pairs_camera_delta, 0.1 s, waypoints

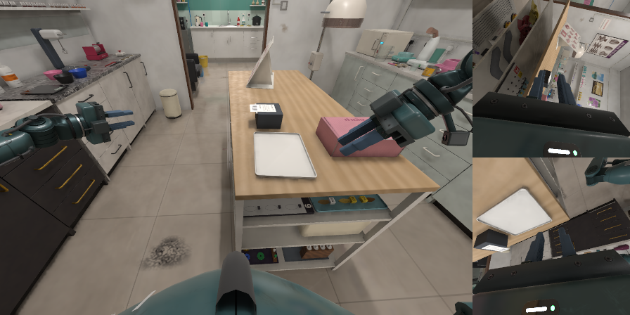R 246 -29 377, -54 49 68, -32 63 -71, 29. L -360 -132 563, 56 -34 75, 15 -85 -50, 25. Base. Head 0 41. Camera 1252, 0 -75 -66

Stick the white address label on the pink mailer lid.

R: position x=+0 y=+0 z=+1 rotation rx=+0.1 ry=-0.3 rz=-0.1 | L: position x=+0 y=+0 z=+0 | base forward=+2 left=+30 turn_left=-4.0 | head pan=-0.1 tilt=+0.0
